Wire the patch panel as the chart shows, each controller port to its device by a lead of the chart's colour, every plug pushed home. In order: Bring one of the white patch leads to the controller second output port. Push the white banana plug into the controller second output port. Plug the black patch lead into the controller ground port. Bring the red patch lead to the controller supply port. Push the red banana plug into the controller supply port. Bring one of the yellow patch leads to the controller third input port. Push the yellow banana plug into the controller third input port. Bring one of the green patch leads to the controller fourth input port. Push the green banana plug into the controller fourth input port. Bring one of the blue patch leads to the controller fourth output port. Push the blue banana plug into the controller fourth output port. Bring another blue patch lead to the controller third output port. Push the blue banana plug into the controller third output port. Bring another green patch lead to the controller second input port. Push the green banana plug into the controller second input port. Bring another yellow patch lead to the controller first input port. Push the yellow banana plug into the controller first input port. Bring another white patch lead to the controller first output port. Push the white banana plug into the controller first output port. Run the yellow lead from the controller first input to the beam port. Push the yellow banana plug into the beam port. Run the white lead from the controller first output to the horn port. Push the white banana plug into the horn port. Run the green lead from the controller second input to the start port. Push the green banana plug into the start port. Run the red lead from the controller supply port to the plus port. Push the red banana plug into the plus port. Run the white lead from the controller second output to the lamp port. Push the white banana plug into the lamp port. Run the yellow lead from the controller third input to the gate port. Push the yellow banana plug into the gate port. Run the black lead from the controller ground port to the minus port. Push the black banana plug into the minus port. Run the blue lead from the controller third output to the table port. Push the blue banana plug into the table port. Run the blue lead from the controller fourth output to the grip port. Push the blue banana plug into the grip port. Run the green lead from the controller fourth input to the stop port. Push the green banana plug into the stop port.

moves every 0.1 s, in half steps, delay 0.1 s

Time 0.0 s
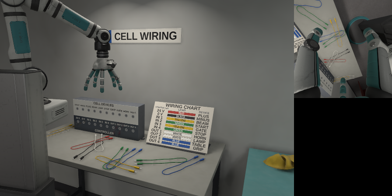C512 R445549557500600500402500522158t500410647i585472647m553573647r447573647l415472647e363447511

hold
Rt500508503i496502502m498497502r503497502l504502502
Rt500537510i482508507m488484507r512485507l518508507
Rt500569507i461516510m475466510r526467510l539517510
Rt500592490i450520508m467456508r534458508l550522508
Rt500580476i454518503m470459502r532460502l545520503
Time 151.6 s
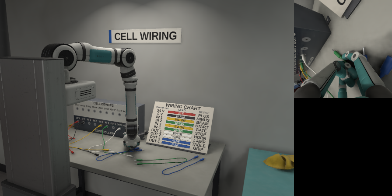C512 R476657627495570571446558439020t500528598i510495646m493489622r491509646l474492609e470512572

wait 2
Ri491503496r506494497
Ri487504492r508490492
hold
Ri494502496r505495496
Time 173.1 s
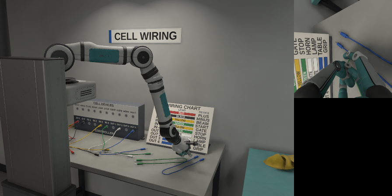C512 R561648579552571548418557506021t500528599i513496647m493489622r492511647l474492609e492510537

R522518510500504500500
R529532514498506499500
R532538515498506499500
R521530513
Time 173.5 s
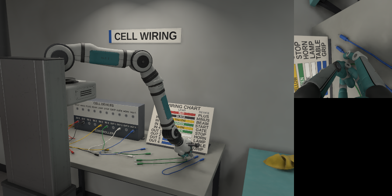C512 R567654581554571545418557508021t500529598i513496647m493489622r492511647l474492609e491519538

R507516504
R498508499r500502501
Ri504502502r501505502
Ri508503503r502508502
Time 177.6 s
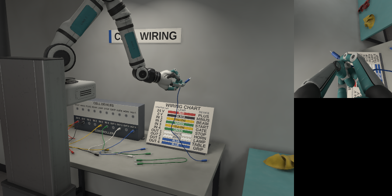C512 R549545575591526533460578548017t500528599i504495642m493489622r493503642l474492609e453437533

R499434498
R499432498
R498432499
R498434499
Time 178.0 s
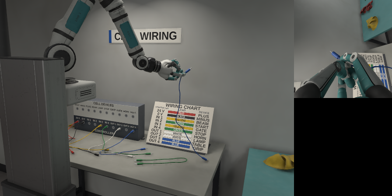C512 R550531575591526533460578548017t500529598i504495642m493489622r493503642l474492609e442431527

R499434498
R499432498500502500500
R499430498
R499426498
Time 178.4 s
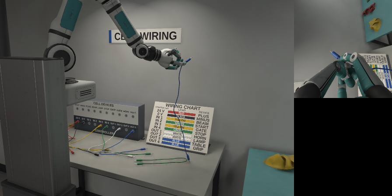C512 R549517575591526533460578548017t500528598i504495642m493489622r493503642l474492609e432426522

R499428498
R499454498
R499484498
hold
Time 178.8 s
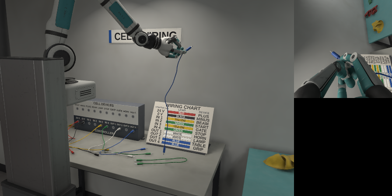C512 R549503574591526532461578548017t500529598i504495642m493489622r493503642l474492609e423423517

hold
hold
hold
R499500498
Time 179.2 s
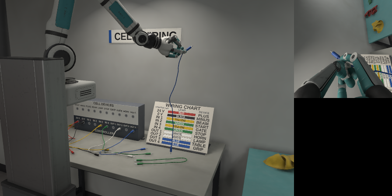C512 R549504575591526532461578548017t500528598i504495642m493489622r493503642l474492609e423423517

R501500498
hold
hold
hold
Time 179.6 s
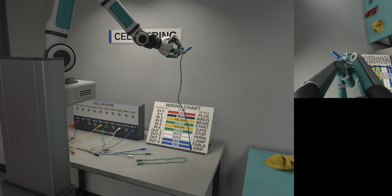C512 R550504575591526532461578548017t500528598i504495642m493489622r493503642l474492609e423423517

hold
hold
hold
hold
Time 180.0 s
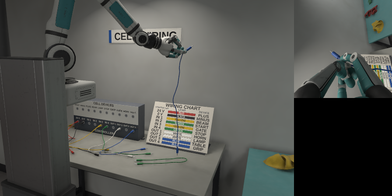C512 R550504574591526532461578548017t500529598i504495642m493489622r493503642l474492609e423423517

hold
hold
hold
hold
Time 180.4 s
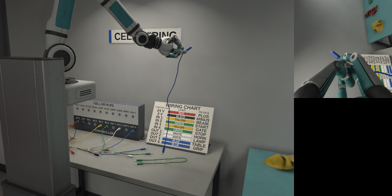C512 R550504574591526532461578548017t500528599i504495642m493489621r493503642l474492609e423423517

hold
hold
hold
hold
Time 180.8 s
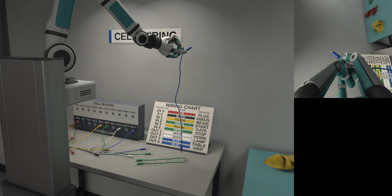C512 R550504574591526532461578548017t500529598i504495642m493489622r493503642l474492609e423423517

hold
hold
hold
hold
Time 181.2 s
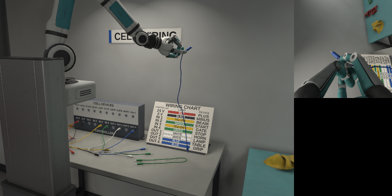C512 R550504574591526532461578548017t500528599i504495642m493489621r493503642l474492609e423423517

hold
hold
hold
hold
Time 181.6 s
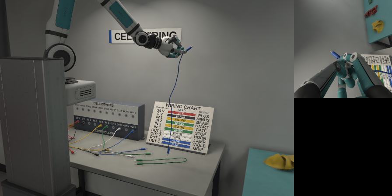C512 R550504574591526532461578548017t500529598i504495642m493489622r493503642l474492609e423423517

hold
hold
hold
R495500512498486507500
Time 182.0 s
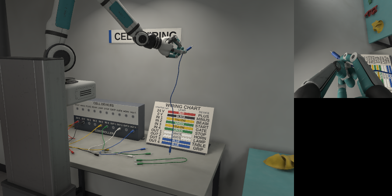C512 R550504574591526532461578548017t500528598i504495642m493489622r493503642l474492609e423423517

R491502524495474512500
R491504524493472512500
R492504523493474512500
R492504523493478512500
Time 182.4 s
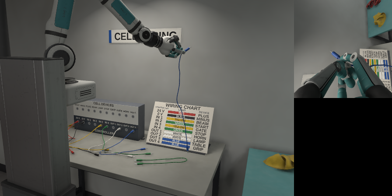C512 R548505579583533544449577539017t500529598i503495642m493489622r493503642l474492609e422423516

R492502521495478510500
R494502521495478510500
R494502521493478511500
R492504521492478509500
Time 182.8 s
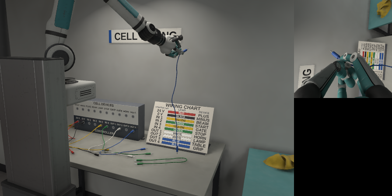C512 R547506584572541555438574526017t500528598i503495642m493489622r493503642l474492609e424423516

R492504523492478509500
R491504526490474509500
R492506528488472510500
R490506530486470510500
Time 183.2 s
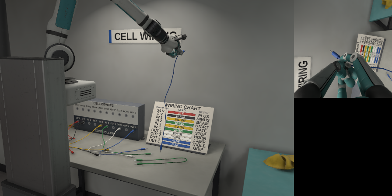C512 R545507590559550564430570510017t500528598i503495642m493489622r492503642l474492609e427424517

R491506532486470510500
R491504532486470510500
R490508530486470509500
R491530517489480505500
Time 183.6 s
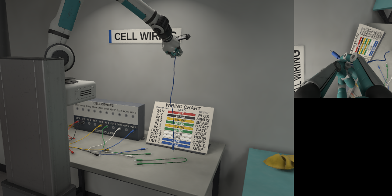C512 R543509598540560569425565487017t500529598i503495641m493489622r492503642l474492609e433426520

R487556506
R466576506
R441588512500500500500
R417590517498500501500
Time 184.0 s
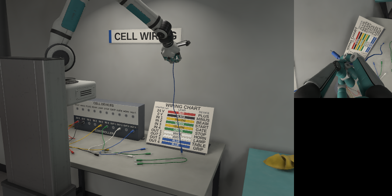C512 R539520601532565569425562477017t500528599i503495641m493489621r492503642l474492609e438428522

R406584520
R401578520498500501500
R401578518
R400578516498500501500
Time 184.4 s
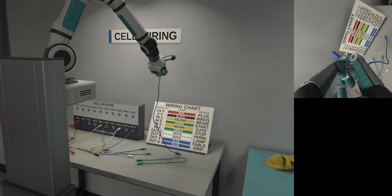C512 R520539606532566568424561477017t500529598i503495641m493489622r492503642l474492609e436428526

R402580513
R403578511499500502500
R402580507
R403582505498500501500
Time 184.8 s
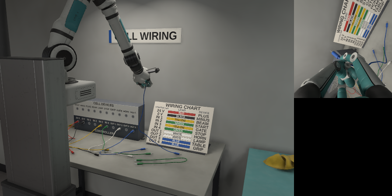C512 R498557609531567567424560476017t500528599i503495641m493489622r493503642l474492609e436429532

R406584506
R411586510498500501500
R417592515
R425596521
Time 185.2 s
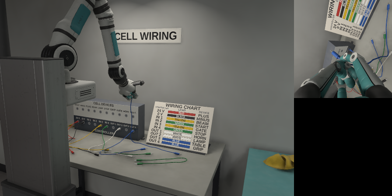C512 R475578612531568566424559475017t500529598i503495641m493489622r493503642l474492609e440439552

R433600527499500502500
R441604533
R447606539
R455608543498498501500
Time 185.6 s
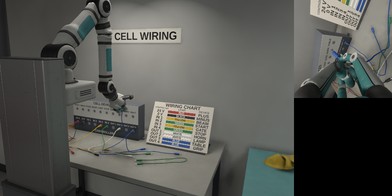C512 R461601619531569565423558474017t500528598i503495641m493489622r493503642l474492609e439459575

R462608547
R470606553498500501500
R480604558
R495592560
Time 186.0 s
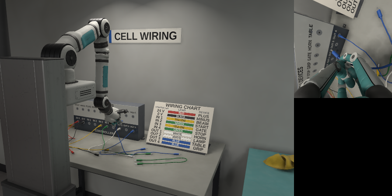C512 R454622629530570565423558473017t500529598i503495641m493489622r493503642l474492609e435477587

R508578560
R515556550499500502500
R517536536
R512516519
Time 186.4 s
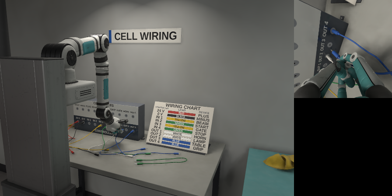C512 R455640642530571564423557473017t500528598i503495641m493489622r493503642l474492609e433494593

hold
R501498498
hold
hold
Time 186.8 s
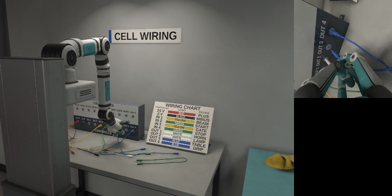C512 R456643645530571564422557473017t500528598i503495641m493489622r493503642l474492609e434497593

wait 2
R502496499
hold
R503496497
hold
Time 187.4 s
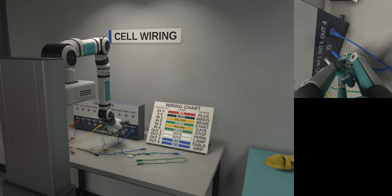C512 R456642645530571564422557473017t500528598i503495641m493489622r493503642l474492609e434497593

hold
R504500505
R508500512
R510498512
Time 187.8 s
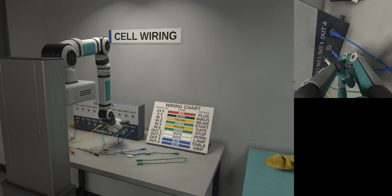C512 R457643646530571564422557473017t500529598i503495641m493489622r493503642l474492609e435497593

R507498510
R505498511
R505496509
R507494510
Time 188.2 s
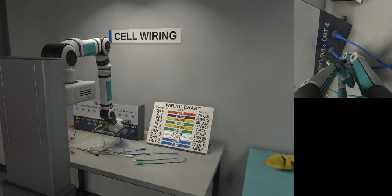C512 R458643648530571564422557473017t500528598i503496641m493489622r493503642l474492609e435497593

R509494514
R509492514
R509492514r507492493
R509492516502500499500
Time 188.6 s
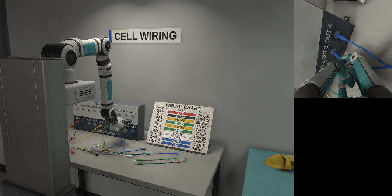C512 R459642651530571564422557473016t500528598i504497642m493489622r494504642l474492609e435497593

R509494516r506490492
R509496516i490502493
R509496514
R508496512i489502492
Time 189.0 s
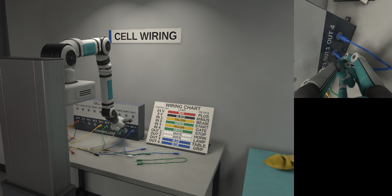C512 R460642652530571564422557472016t500529598i505498642m493489622r495504642l474492609e435497593

hold
hold
R504496507
R501498498
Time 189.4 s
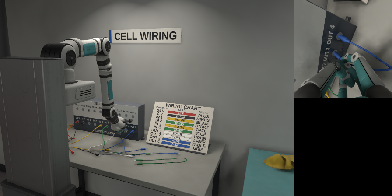C512 R460642652530571563422557472016t500528599i505498641m493489621r495504641l474492609e435498593

R497500490
R497500490
hold
hold
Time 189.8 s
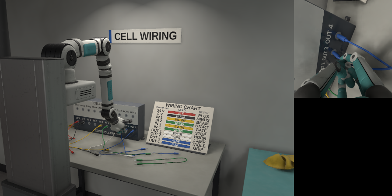C512 R460643651530571564423557473016t500529598i503495641m493489622r493502641l474492609e435498593

hold
Ri511500506r499510506
hold
hold
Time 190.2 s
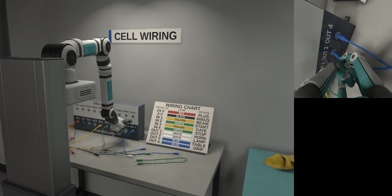C512 R460642651530571564423557473018t500528599i509495644m493489621r493506644l474492609e435498593

hold
Ri502500501
hold
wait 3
R500478485
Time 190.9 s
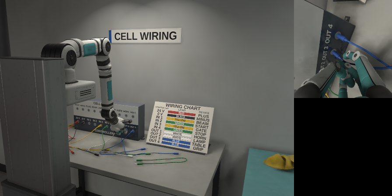C512 R460642651530571564423557473020t500528598i513495647m493489622r492511647l474492609e435498593

R501458468500498500500
R517452447502484499500
R534460425502468499500
R548470416500460500500
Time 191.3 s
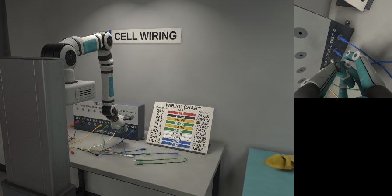C512 R462634641523570567427558464020t500529598i513495647m493489622r492511647l474492609e444489587

R551480415500454500500
R549488420501452502500
R546492425501454502500
R545494430500454500500
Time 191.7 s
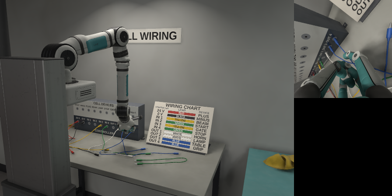C512 R471631626502570571440558445020t500529598i513495647m493489622r492511647l474492609e461485576

R544496432500454500500
R542498433500454500500
R542500433500452500500
R545502434500452500500
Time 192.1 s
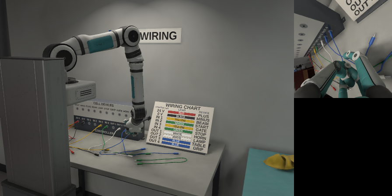C512 R479630612479570568462558428021t500528598i513495647m493489622r492511647l474492609e476486560

R545502434498452501500
R545502430498448501500
R549506420500444500500
R555512412500440500500
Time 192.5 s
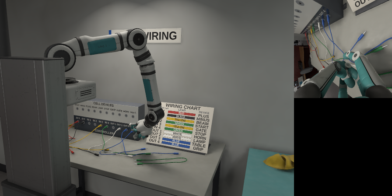C512 R488631596455570555491558419020t500529598i513495647m493489622r492511647l474492609e485490548

R561524404498438499500
R563536403498440499500
R553548415498452501500
R538556434498466501500
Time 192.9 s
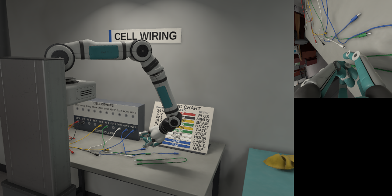C512 R501637576436570531526558423021t500528599i513495647m493489621r492511647l474492609e491503539

R520556463499482498500
R507548488
R499526498
hold
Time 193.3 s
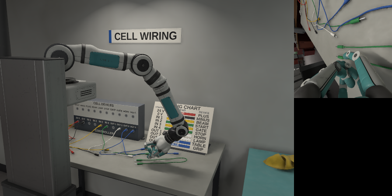C512 R505648569433570524535558426020t500529598i513495647m493489622r492511647l474492609e492519536

hold
hold
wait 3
R494498502
hold
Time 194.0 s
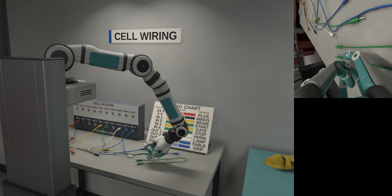C512 R505648569433571524535557426020t500529598i513495647m493489622r492511647l474492609e492519536

hold
R498498499
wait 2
R492506507500498500500
R481516520500496500500
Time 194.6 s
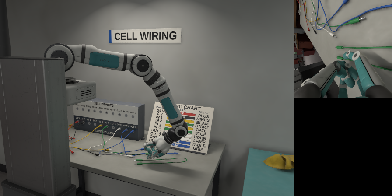C512 R504649570433571523535557426021t500528599i513495647m493489622r492511647l474492609e492520537

R471530530500494500500
R468540533500492500500
R474536525
R486524510500498500500
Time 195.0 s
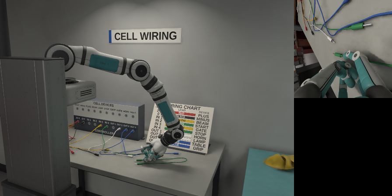C512 R499655575432570520538557428020t500529598i513495647m493489622r492511647l474492609e489525541

R496510499
R495506497i503502501r501505501
Ri506505502r502509502
Ri509507503r502512503
Ri510508504r502515504
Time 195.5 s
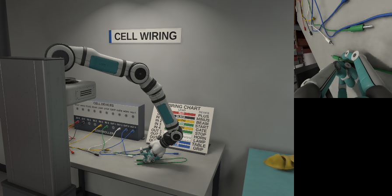C512 R499657576432570520538558428020t500528598i511493645m493489622r491508645l474492609e488529542

Ri511507504r502515505
Ri512507504r502514504
hold
Ri497502500r504497500
Ri488505492r509490492
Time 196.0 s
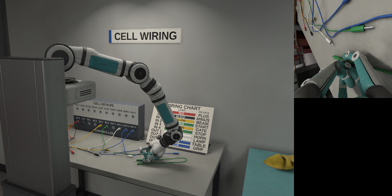C512 R498657576432570520538558428020t500529598i511495646m493489622r491510645l474492609e488529542

hold
Ri492504494r506495494
Ri496501497r503497497
Ri491504494r507493494
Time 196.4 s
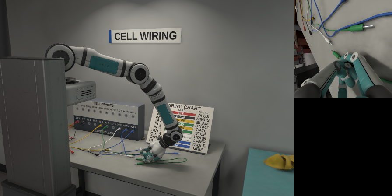C512 R498658576432570520538557428017t500528599i505496642m493489622r494505642l474492609e488529542

Rr508492493
hold
hold
Ri492505494
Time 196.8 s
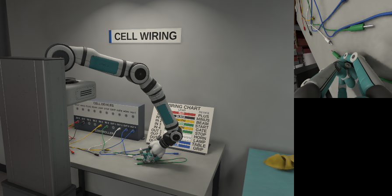C512 R498658576432570520538557428016t500529598i504496642m493489622r493504642l474492609e488529542

hold
hold
hold
hold
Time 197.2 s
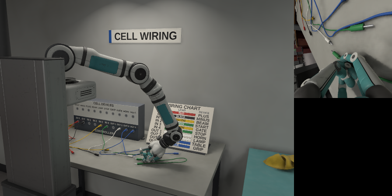C512 R498658576432570520539557428017t500528598i504496642m493489622r493504642l474492609e488529542

hold
R498480499
R496458501500502500500
R495432510501510502500
R489414518501518504500
